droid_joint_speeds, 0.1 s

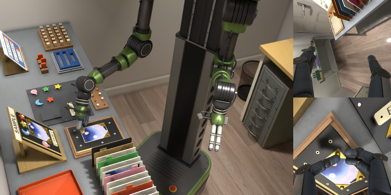R joints 10 -2 85 28 -53 133, 501 -255 15, 0 0 -100, -90 -43 0, 10, tips 0 -13 127, 12 15 131, -12 14 130. L joints 26 -18 138 0 -110 -1, 404 375 260, 69 32 -65, -59 -28 -76, 126, tips 0 75 145, 12 -74 147, -12 -74 147. Torso joints 761. Base. Camera 1414 687 1434, -62 -40 -68, -60 80 8

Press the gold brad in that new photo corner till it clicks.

[-0.01, 0.04, -0.16, 0.05, 0.11, -0.07, 0.90, 0.000, -0.013, 0.007, 0.000, 0.000, 0.000, 0.000, 0.000, 0.000, -0.01, 0.01, 0.00, -0.01, -0.01, 0.01, 0.00, 0.000, 0.000, 0.000, 0.000, 0.000, 0.000, 0.000, 0.000, 0.000, -0.001, 0.000, 0.000, 0.00]
